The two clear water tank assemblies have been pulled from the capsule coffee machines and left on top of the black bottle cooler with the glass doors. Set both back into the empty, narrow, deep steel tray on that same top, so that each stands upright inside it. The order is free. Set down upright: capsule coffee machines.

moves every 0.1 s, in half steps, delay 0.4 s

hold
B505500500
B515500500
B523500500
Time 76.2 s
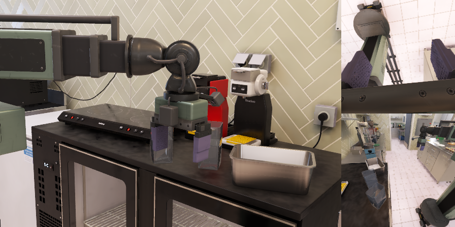C512 R505558435500600500576500435094e480510437

B521500501
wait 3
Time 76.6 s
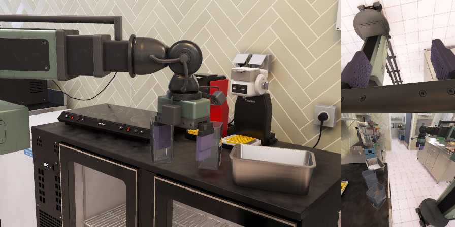C512 R507558438500600500576500435094e482510439

hold
hold
hold
R503500516502498500500
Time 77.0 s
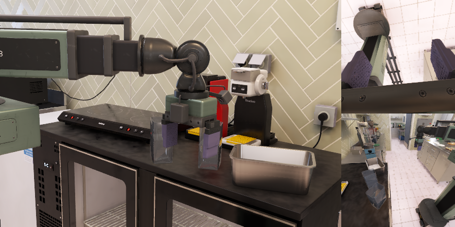C512 R510558442500600500576500435094e485510444

R507500537504496497500
R512500559503496495500
R515500579505494495500
R518500594509492494500
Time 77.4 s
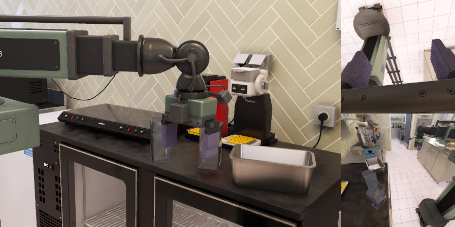C512 R510558442500600500576500435094e485510443

R520498604509492494500
R521498606509490494500
R521498606511490494500
R521498606511492494500
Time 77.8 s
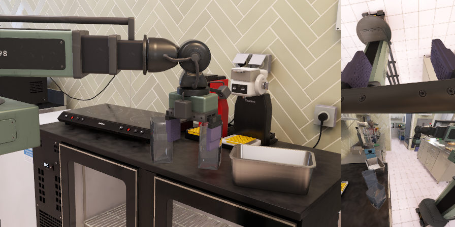C512 R513558457503600504579500438094e486510452

R521498606511490494500
R519498608511490494500
R521496606511492494500
R521496606511490494500
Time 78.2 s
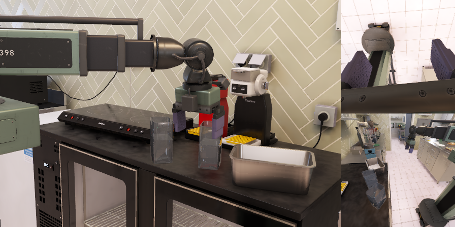C512 R518558480507599510583500444094e490509468

R521496606511490496500
R521496606511492496500
R521494606511492494500
R519494608511490496500
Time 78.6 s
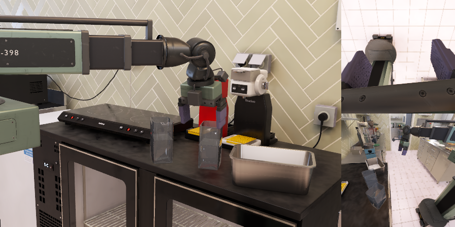C512 R523557503511598518587499450094e494510484

R519494608511490496500
R521494606511490496500
R521492606511490496500
R521492606511492496500
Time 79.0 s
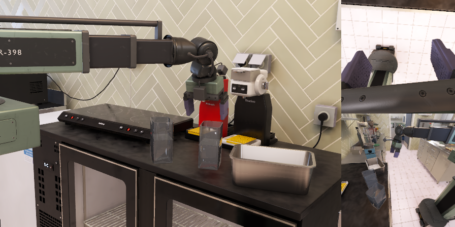C512 R528556526513596526590500456094e498510501

R521492606511492496500
R521492606511490496500
R521492606511490496500
R519492598511492496500
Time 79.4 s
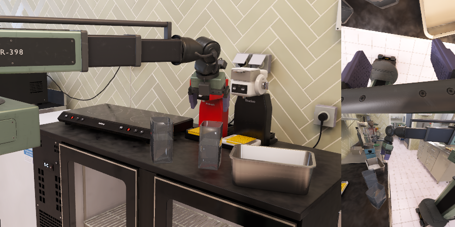C512 R532555550514593534593500463094e504510518

R515492587510492498500
R514494571508494498500
R511494555506496499500
R507496537506496499500
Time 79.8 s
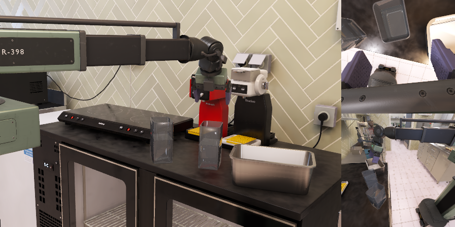C512 R537553573514590542595500469094e510510536

R504496522
R502498510
hold
hold
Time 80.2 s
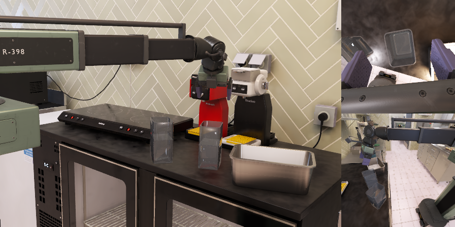C512 R540552587513587547596500473094e514510548

hold
R500504500
R500518500e500516500
R500534500e500534500
R500548500e500542502
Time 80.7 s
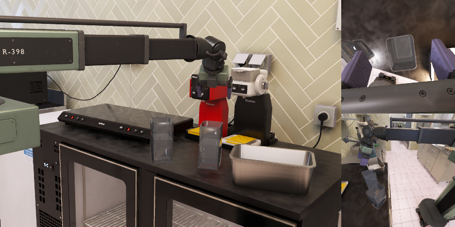C512 R540552589513587548596500474094e515510550

R500554500e501544504
R500556500e501544506
R500552500e500544502
R500542500e499542496
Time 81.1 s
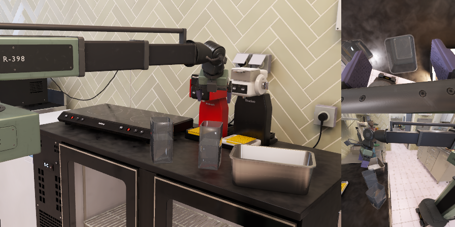C512 R540557589513587548596500474094e515513550

R500526500e499528494
hold
hold
hold
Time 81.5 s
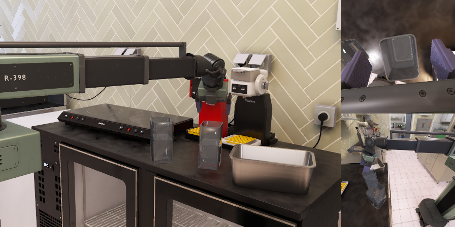C512 R540567589513587547596500474094e515523551

hold
hold
R500506500e500506500
R500520500e500520500
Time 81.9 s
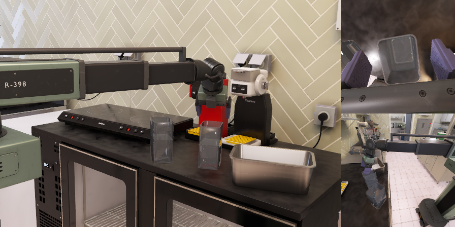C512 R540569589513587548596500474094e515527550

R500538500e500534500
R500550500e500544502
R500554500e501544504
R500554500e501544504
R500548500e500542500
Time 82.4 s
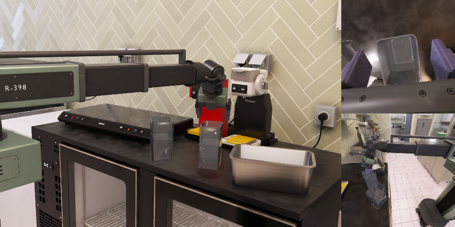C512 R540572589513587548596500474094e515529550

R500536500e497538496
hold
hold
hold
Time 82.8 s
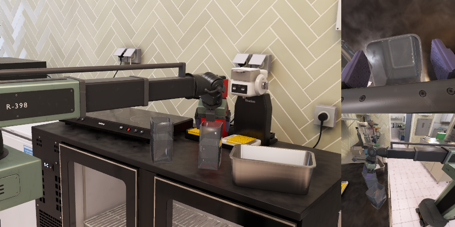C512 R540583589513587547596500474094e515539551

hold
R500500498
R495500493
R489500488
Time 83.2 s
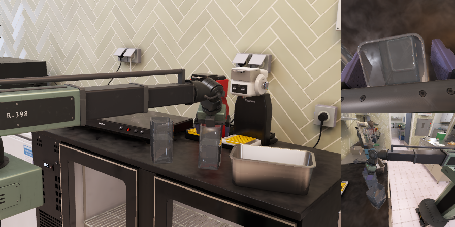C512 R540586589513587548596500474094e515544550

R492500491
hold
R500500500500498500477
hold
hold
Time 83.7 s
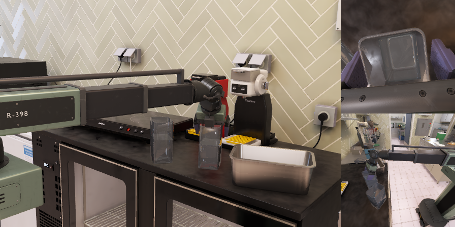C512 R539586588513587548596500474094e513544549

hold
hold
hold
hold
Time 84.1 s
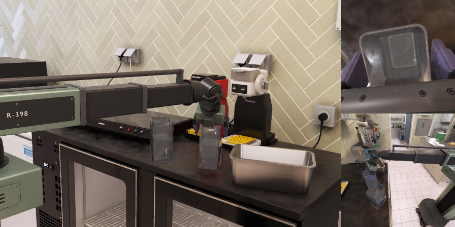C512 R539586587513587548597500475091e513544548

hold
R500496500
R500486500e498486500
R500470500e498472500
R498456498e498462498
R498442498e496456493
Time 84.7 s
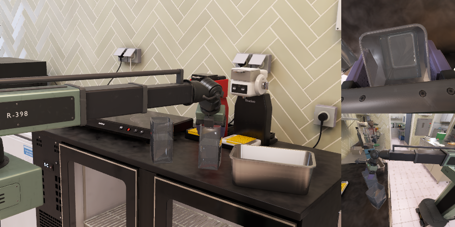C512 R539586587512587548597500475074e513544548

R500438498e496456491
R500440498e497456494
R500444498e497458496
R500444498e498458498
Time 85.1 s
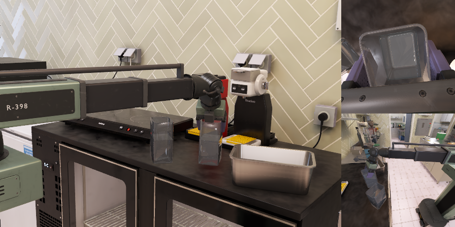C512 R539581588513587548597500475074e513538548

R500444498e498458498
R498444498e498458498
R498446498e498456500
R500454498e499456504
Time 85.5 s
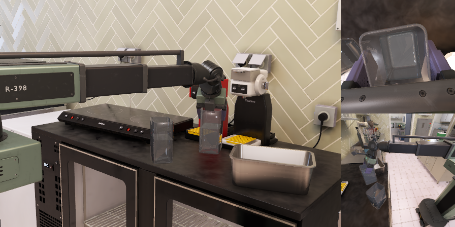C512 R539570588513586550597500475074e513528547

R500468498e501468504
Re499488504
hold
hold
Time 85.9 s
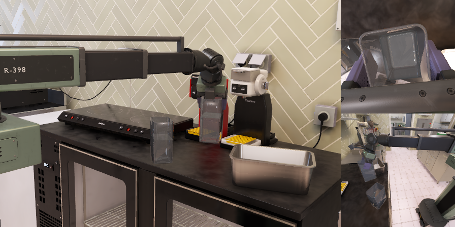C512 R539560587513586550597500475074e513518548

hold
R512498489
R527498480500502500500
R546498466
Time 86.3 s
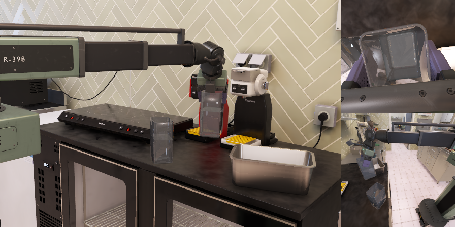C512 R539556587512587548597500475074e513514548

R560498454
R571500447500502500500
R576500442
R580500441500502498500
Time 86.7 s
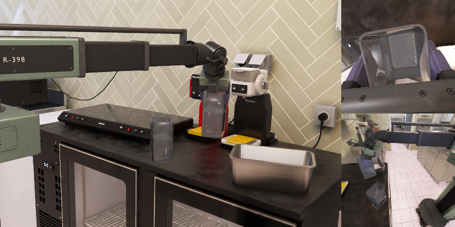C512 R542556585513587548597500474074e516514547

R580498441
R578498442500502500500
R578498442500504500500
R578498442
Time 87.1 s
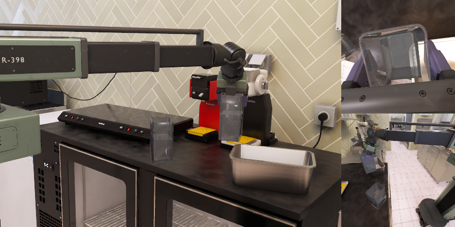C512 R556556574513587548596500473074e529514538

R578498442500502500500
R573498447500502500500
R564498453
R552498461500502500500
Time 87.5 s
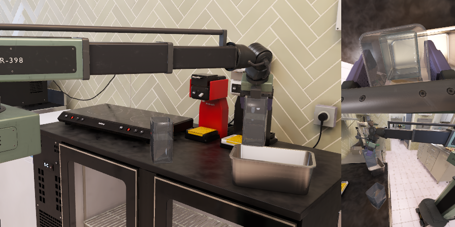C512 R574556561514587548596500471074e545514527

R539498470
R526498479
R514498487
R505498493
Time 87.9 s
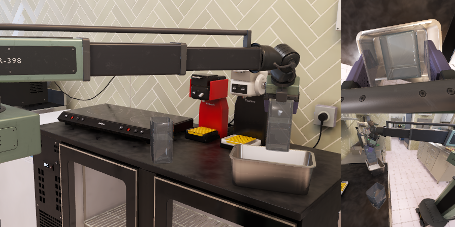C512 R590556549515587548596500470074e560514517

R502498498
hold
hold
R498500498
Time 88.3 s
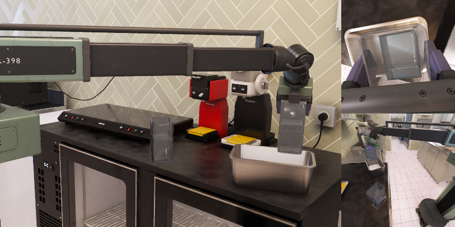C512 R597556545515587548595500470074e566514513

R498508498e498512498
R498522498e498526498
R500536500e500536500
R500548500e501542504
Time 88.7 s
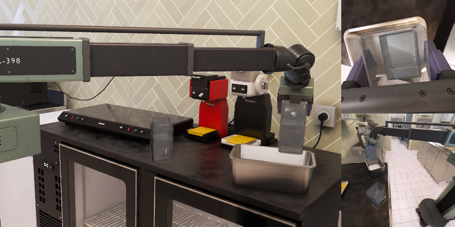C512 R597556544515587548595500470074e566514513

R498554498e501544504
R498552498e500544502
R500550498e500544500
R500548498e500542500
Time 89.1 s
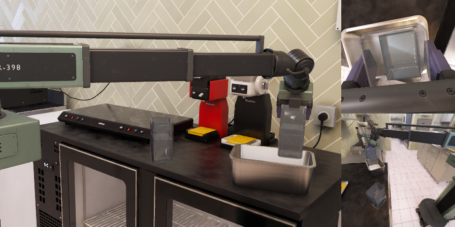C512 R597561544515587548595500470074e566518513

R498548498e500542500
R498550498e500542500
R500546498e500542500
R500534498e499540494
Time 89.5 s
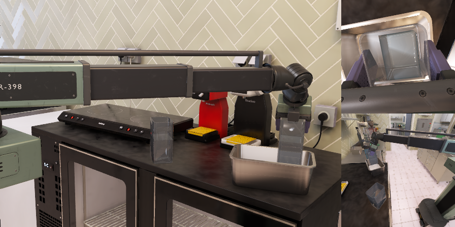C512 R597571544515587546595500470074e567528513

R500516498e500522498
Re500506500
hold
hold
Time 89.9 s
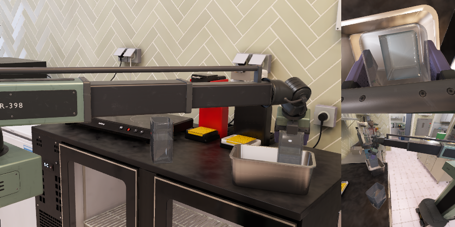C512 R597581544515587547595500470074e566538513

hold
R498500500
R498506498e498510498
R498512498e500516498
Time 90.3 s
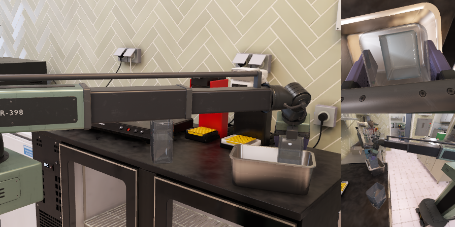C512 R597583544515587548595500470074e566541513

R500510498e500514500
Re500508502
hold
hold
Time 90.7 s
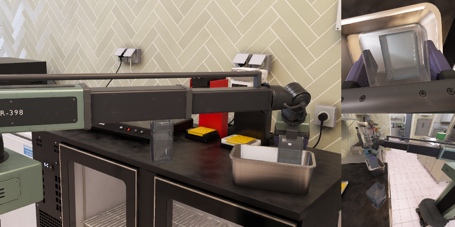C512 R597584544515587547595500470074e566541513

R500496500
hold
hold
hold
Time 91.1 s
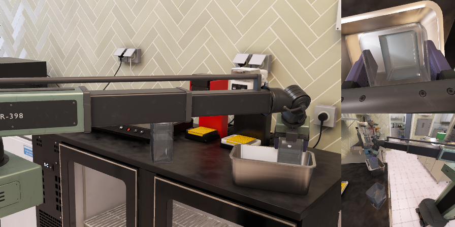C512 R597585544515587548595500470074e566543513

R498502498500500500520
hold
hold
hold
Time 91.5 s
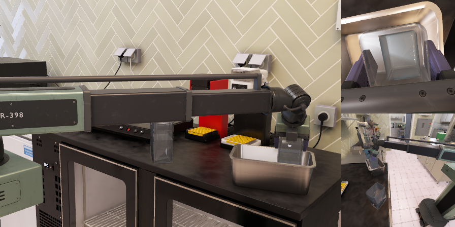C512 R597585544515587548595500470074e566542513

hold
hold
hold
hold
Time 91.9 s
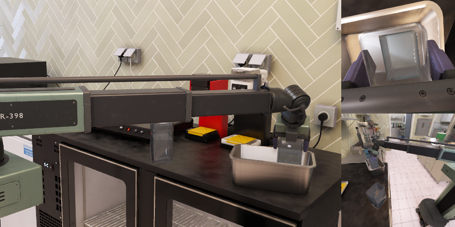C512 R597585544515587548595500470087e566543513

R502498500
R500486500e502486500
R500468500e500470500
R500452500e500458498
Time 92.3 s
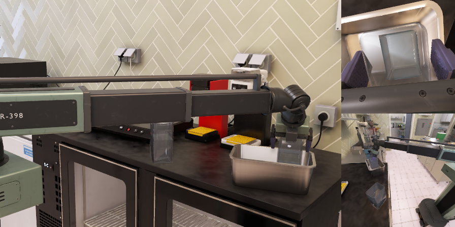C512 R597585544515587548595500470094e566543513

R500444500e499456496
R500444500e499456496
R500446500e500458498
R500452500e500458500
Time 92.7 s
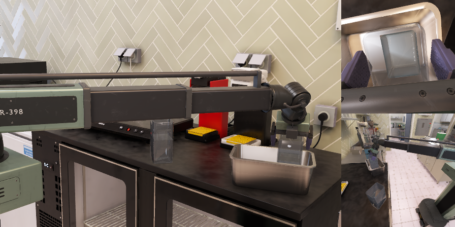C512 R597582544515587548595500470094e566539513

R500462500e503458506
R500480502
hold
R500502500
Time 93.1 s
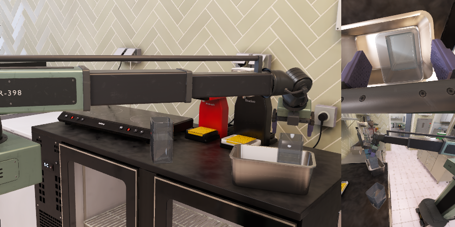C512 R597571544516586549595500470094e566529512

hold
hold
R487502507498498500500
R470504514496496501500
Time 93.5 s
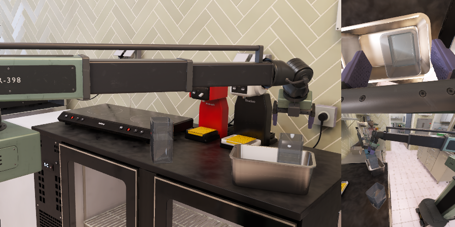C512 R597566544515587548595500470094e566524513

R448506525492494502500
R431508534491490504500
R419508542491488504500
R413510544488488502500
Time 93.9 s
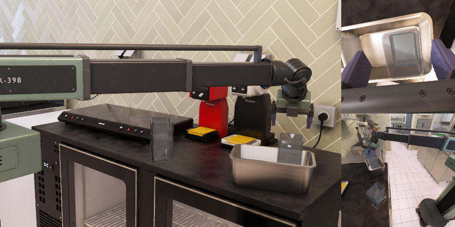C512 R595566545514587547596500471094e565524513

R409510544486488503500
R409508546488486502500
R411506544488486502500
R411506544486488503500
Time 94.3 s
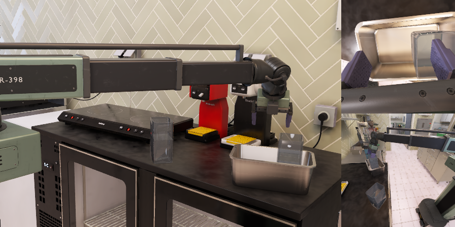C512 R580568553509590542598500478094e554524521

R411508544486488503500
R411508544488486500500
R413506544488486500500
R411504544488488502500
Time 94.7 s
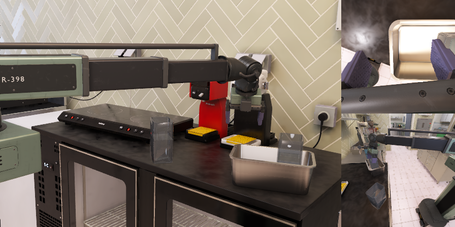C512 R560570563504594533599500488094e538524533

R413504544488488500500
R411504544488486500500
R411504544488486500500
R413502544488488500500
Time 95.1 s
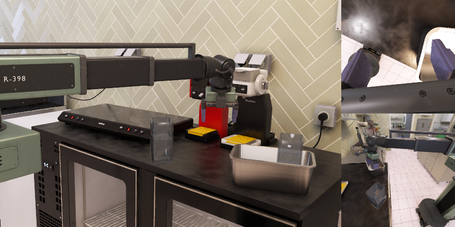C512 R540571574501597524600500498094e522524546

R413502544487488498500
R415502543487488498500
R418502540488488500500
R428502537490490500500
